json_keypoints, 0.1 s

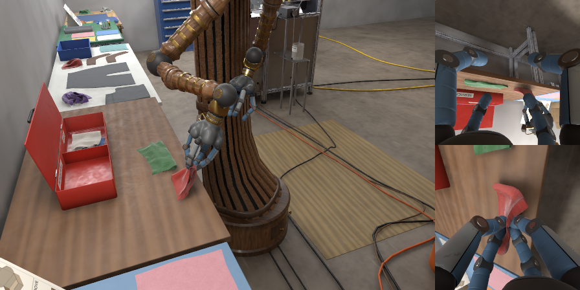R 95 -689 939, -32 -35 -88, 94 -2 -34, 4, tips 0 -12 180, 12 4 181, 1 12 182, -11 -3 180. L 56 -262 959, -13 -58 -81, 81 41 -42, 99, tips 0 60 179, 59 0 179, 0 -59 179, -60 0 179. Base. Camera 654 -1505 1599, -42 75 -51, 88 47 -3
{"right": {"points": [133.7, -646.4, 1044.3, 83.7, -688.7, 943.0, 106.7, -689.1, 934.8], "thumb": [0.0, -11.5, 180.2], "index": [12.2, 3.5, 181.4], "middle": [1.2, 12.5, 181.7], "ring": [-11.3, -2.8, 180.3]}, "left": {"points": [71.2, -192.9, 1055.9, 104.5, -237.8, 934.0, 7.4, -286.3, 984.0], "thumb": [0.0, 59.8, 178.9], "index": [59.3, 0.1, 178.7], "middle": [0.0, -59.2, 178.8], "ring": [-59.7, 0.0, 178.8]}, "base": [0.0, 0.0, 0.000]}

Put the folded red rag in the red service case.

{"right": {"points": [120.1, -661.8, 1066.3, 77.7, -698.0, 959.5, 96.9, -697.9, 953.8], "thumb": [0.0, 4.4, 171.2], "index": [-11.8, 0.5, 166.4], "middle": [0.2, -12.5, 166.7], "ring": [9.6, 0.2, 167.3]}, "left": {"points": [70.7, -192.7, 1055.9, 104.2, -237.6, 934.1, 6.9, -286.2, 984.0], "thumb": [0.0, 60.1, 178.9], "index": [59.5, 0.1, 178.7], "middle": [0.0, -59.5, 178.8], "ring": [-60.2, 0.0, 178.8]}, "base": [-0.2, 0.1, 0.000]}
